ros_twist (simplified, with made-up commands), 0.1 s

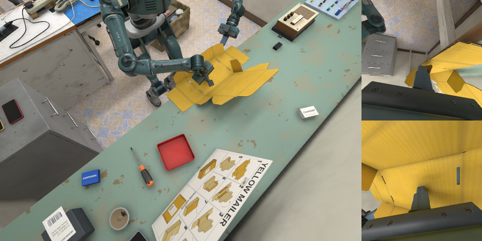R 528 -36 815, 1 44 -90, 0 -90 -44, 0. L 432 184 829, 22 -75 -63, 97 16 16, 0. Base. Camera 868 -527 1576, -30 26 -92, 68 74 -2

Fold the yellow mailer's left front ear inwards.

right_twist: {linear: {x: 0.000, y: 0.000, z: 0.000}, angular: {x: 0.00, y: 0.00, z: 0.00}}
right_gripper: {position: 0.001}
left_twist: {linear: {x: 0.102, y: -0.056, z: 0.051}, angular: {x: 0.27, y: 0.22, z: -0.05}}
left_gripper: {position: 0.000}
cmd_vel: {linear: {x: 0.000, y: 0.000}, angular: {z: 0.00}}
